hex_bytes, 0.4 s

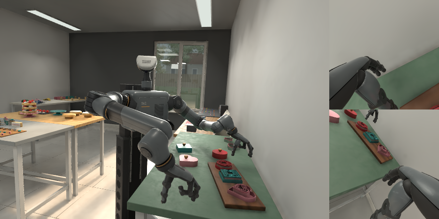R 64 375 609, -1 100 0, 95 1 30, 85, tips 17 -4 123, 28 97 125, 6 97 124, -13 40 67. L 485 394 1121, 2 100 -1, -100 2 5, 85, tips 17 4 124, 28 -97 125, 6 -97 125, -13 -40 66. Base. Camera 481, 1 13 99, 100 -5 0

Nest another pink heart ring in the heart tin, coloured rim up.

8008008008008008001CE80080080080080080080080080080080080027A6927F87FF7FC4C11DA800800800800800800800800800800800800800800800
